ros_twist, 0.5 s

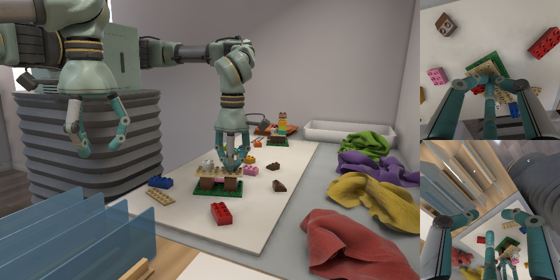R 351 -282 190, 0 0 -100, -34 94 0, 47, tips 0 -31 146, 28 16 146, -27 16 147. L 500 10 87, 0 0 -100, 33 -95 0, 4, tips 0 10 146, 10 -6 146, -7 -4 147. Base. Camera 758 -608 317, -45 86 -24, 89 46 0

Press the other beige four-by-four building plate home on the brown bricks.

right_twist: {linear: {x: -0.001, y: 0.000, z: 0.000}, angular: {x: 0.00, y: 0.00, z: 0.00}}
right_gripper: {position: 0.047}
right_thumb: {thumb_x: 0.000, thumb_y: 0.000, thumb_z: 0.000}
right_index: {index_x: 0.000, index_y: 0.000, index_z: 0.000}
right_middle: {middle_x: 0.000, middle_y: 0.000, middle_z: 0.000}
left_twist: {linear: {x: -0.006, y: 0.005, z: -0.040}, angular: {x: 0.00, y: 0.00, z: 0.00}}
left_gripper: {position: 0.000}
left_thumb: {thumb_x: 0.000, thumb_y: -0.012, thumb_z: -0.005}
left_index: {index_x: -0.016, index_y: 0.010, index_z: -0.007}
left_middle: {middle_x: 0.015, middle_y: 0.009, middle_z: -0.007}
cmd_vel: {linear: {x: 0.000, y: 0.000}, angular: {z: 0.000}}
